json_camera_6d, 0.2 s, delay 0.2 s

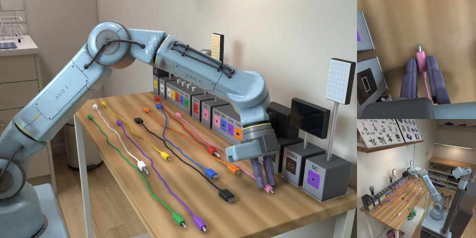R 193 131 788, 20 97 -13, -93 14 -35, 14. Base. Camera 1211, -1 -94 -34
{"arm": {"position": [0.193, 0.131, 0.788], "rotation": [0.322, -0.194, -0.927, -0.926, 0.140, -0.351], "gripper": 0.014}, "base": [0.000, 0.000, 0.000]}

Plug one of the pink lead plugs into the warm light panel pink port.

{"arm": {"position": [0.192, 0.133, 0.789], "rotation": [0.322, -0.193, -0.927, -0.926, 0.140, -0.351], "gripper": 0.000}, "base": [0.000, 0.000, 0.000]}
